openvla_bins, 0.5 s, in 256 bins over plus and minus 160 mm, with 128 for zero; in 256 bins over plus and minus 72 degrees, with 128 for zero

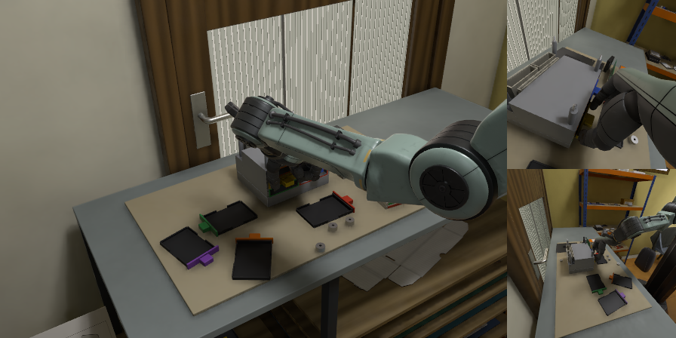R 75 19 1042, -11 65 75, 86 -31 40, 28, tips 18 23 149, 19 88 150, 8 52 90, -14 48 80. Base. Camera 654, -6 -85 -53

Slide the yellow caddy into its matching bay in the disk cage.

126 127 130 128 128 128 72 129 128 127 128 128 128 128 128 128 128 128 128 128 128 128
